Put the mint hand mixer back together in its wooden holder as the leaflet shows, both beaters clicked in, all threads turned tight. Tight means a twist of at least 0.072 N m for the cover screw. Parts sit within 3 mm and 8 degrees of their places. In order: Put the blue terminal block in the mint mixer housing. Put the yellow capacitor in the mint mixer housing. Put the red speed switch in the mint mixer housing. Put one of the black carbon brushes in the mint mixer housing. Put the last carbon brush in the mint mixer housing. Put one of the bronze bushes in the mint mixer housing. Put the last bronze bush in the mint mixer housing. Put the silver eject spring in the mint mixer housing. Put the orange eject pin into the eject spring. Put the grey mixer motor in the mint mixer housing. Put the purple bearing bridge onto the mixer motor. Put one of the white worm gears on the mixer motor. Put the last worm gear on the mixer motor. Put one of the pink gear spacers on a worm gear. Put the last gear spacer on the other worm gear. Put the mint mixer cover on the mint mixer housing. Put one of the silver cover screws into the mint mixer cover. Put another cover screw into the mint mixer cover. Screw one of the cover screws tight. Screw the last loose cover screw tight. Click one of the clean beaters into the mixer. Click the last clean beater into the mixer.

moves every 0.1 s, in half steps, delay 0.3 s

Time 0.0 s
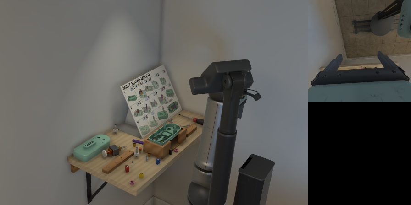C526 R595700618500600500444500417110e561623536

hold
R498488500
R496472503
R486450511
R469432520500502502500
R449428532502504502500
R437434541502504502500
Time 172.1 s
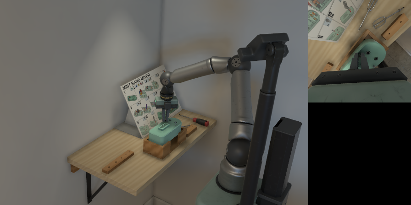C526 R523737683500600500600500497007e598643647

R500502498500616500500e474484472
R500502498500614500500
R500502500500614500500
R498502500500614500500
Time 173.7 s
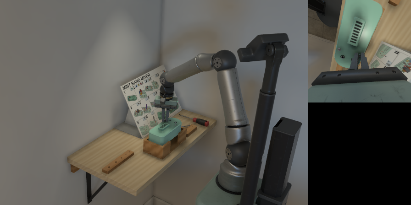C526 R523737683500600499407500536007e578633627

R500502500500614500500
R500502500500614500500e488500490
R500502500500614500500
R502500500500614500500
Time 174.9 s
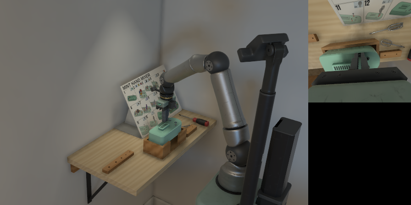C526 R523737683500600500558500581007e570633620

R500502500500452500500
R500500500500408500500
R500500500500390500500e521498514
R500500500500386500500
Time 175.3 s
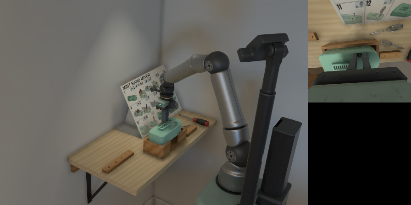C526 R523738683500600500545500589015e570633621

R502500500500386500500
R500500500500386500500
R500500500500386500500
R500500500500386500500
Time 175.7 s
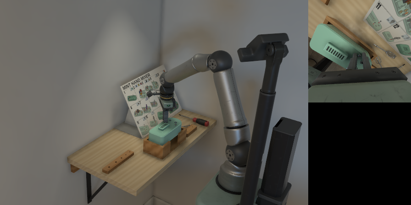C526 R523738683500600500462500592015e574633624

R500500500500386500500e522504518
R500500500498386500500
R500500502498386500500
R500500500500386500500
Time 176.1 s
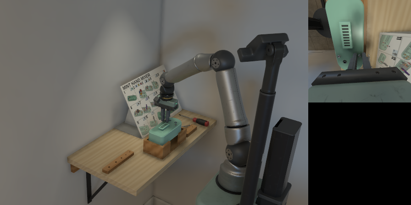C526 R523737683500600501405500530015e578633627

R500500500500386500500
R500500500500386500500e520506521
R500500500500386500500
R500500500500386500500
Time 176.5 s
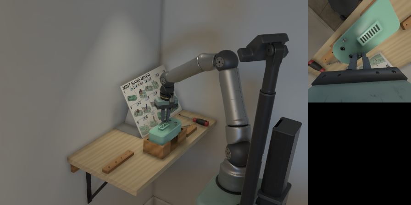C526 R523737683500600500415500447015e582634630

R500500500500386500500
R500502500500386500500e525512524
R500502500500388500500
R500500500500388500500
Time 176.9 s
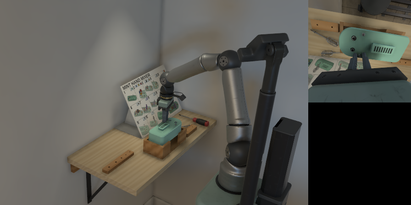C526 R523737683500600500486500401015e586636635

R500500500500386500500e528514527
R500500500500386500500
R500500500500386500500
R500500498500386500500e530524531
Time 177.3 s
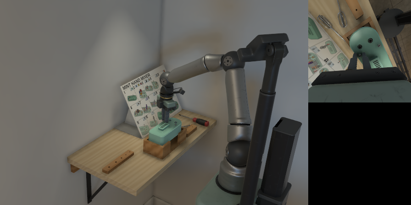C526 R523737683500600500566500425015e592639640

R500500500500386500500
R500500502500394500485
R500500500500434500500
hold
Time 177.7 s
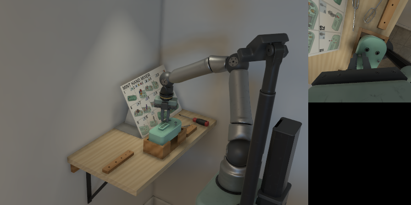C526 R523737683500600500600500503015e598644647

R500500500500498500500
R500500500500508500500
R500502500500548500500
R500502500500592500500
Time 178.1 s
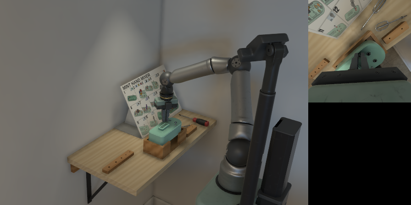C526 R523737683500600500595500532007e600646649

R500502500500612500500e476476470
R500502500500614500500
R500502500500614500500
R500502500500614500500
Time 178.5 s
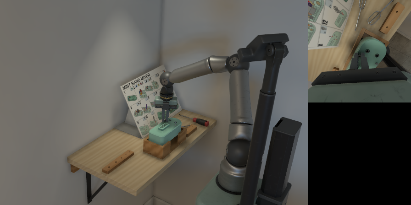C526 R523737683500600500597500474007e596642645

R500502500500614500500
R500502500500612500500e477488478
R500500500500614498500
R500500500500614498500
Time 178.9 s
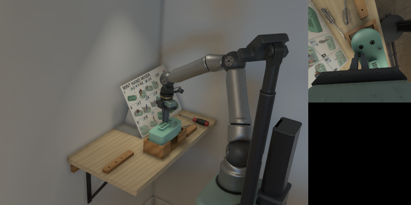C526 R523737683500600500533500406007e590637638

R500500500500614500500
R500500500500614500500
R500500500500614500500e483494485
R500500500500614500500
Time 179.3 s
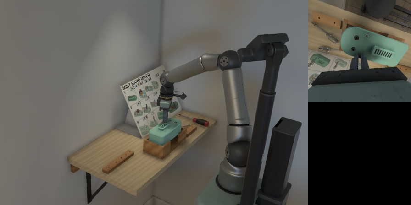C526 R523737683500600500449499414007e585635633

R500500500500614500500
R500500500500614500500
R500500502500614500500
R500500502500614500500
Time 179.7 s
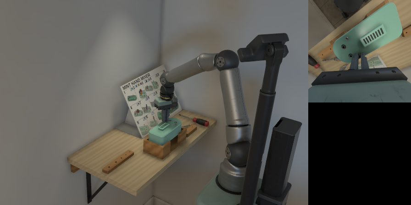C526 R523737683500600500404499473007e581634629

R500500502500614500500e486498489
R500500500500610498500
R500500500500594498500
R500500500500578500500
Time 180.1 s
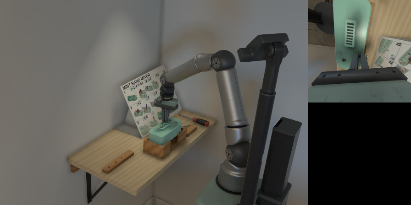C526 R523737683499600500417499556007e577633626

R500500500500570500500
R500500500500568500500
R500500500500568500500
R500500500500568500500
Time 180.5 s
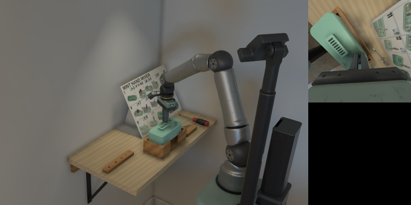C526 R523737683500600500467500594007e574633624

R500500500500568500500e495500495
R500500500500568500500
R500500500500568500500
R500500500500564500500
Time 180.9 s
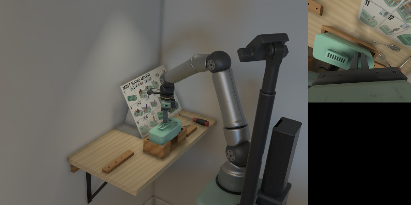C526 R523737683500600500518500598007e572633622

R500500500500540500500
hold
hold
R500500500500500498510
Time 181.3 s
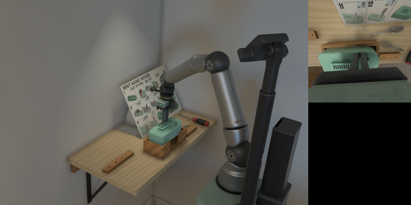C526 R523737683500600500557500582007e570633621

R500500500500500500508
R500500500500500500500
hold
R500498500
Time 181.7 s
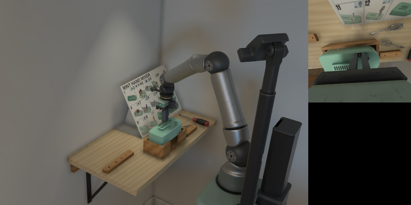C526 R523737683500600500558500582015e570633620

R502486498500494500500
R504474497500482500500
R506476497500454500500
R509486494500426500500
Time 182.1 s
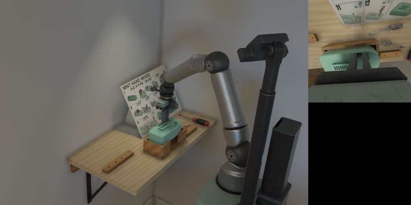C526 R523736683500600500556500583015e570632620

R513492493500412500500
R513494491500408500500
R511496492500406500500e523496504
R511496494500406500500
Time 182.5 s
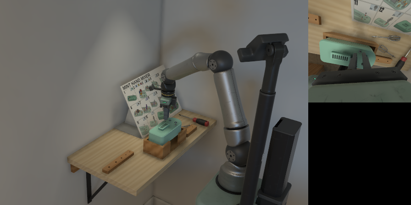C526 R525732682500600500511500599015e574631619

R513496493500408500500
R511498492500408498500
R511498492500406498500
R511500494500406500500
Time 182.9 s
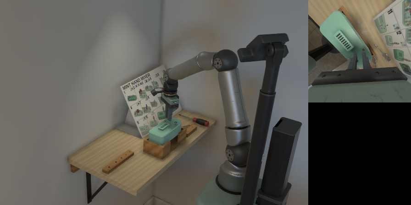C526 R528731680500600500436499577015e579629619

R513500493500408500500
R511498492500408500503
R511498492500406500500
R513500491500406500500
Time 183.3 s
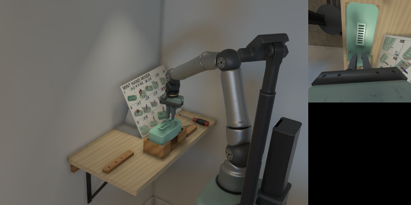C526 R530731678500600501403500525015e582629618

R513500493500408498500
R511500494500408498500e517498505
R511502492498408500500
R513502493498406500500
